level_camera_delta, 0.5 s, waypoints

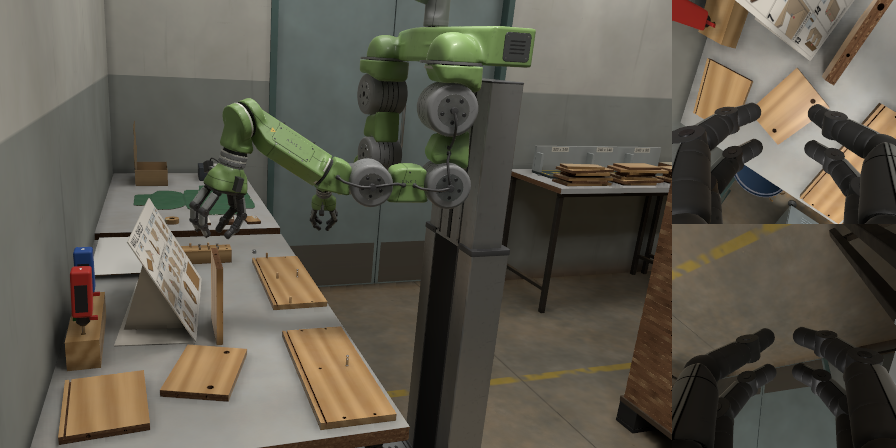R -13 637 2194, 3 91 42, -100 1 6, 15, tips 18 -15 147, 18 16 147, -18 15 147, -18 -15 147. L -252 387 1252, -25 97 -6, 69 22 69, 40, tips 18 28 147, 18 -28 147, -18 -28 147, -18 28 147. Base. Camera 704, 2 28 96, 100 -6 0

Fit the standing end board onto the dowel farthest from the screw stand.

R500500500500500500499t500501499i500500500m500500500r500500500 L473590658500554470500 B500500500
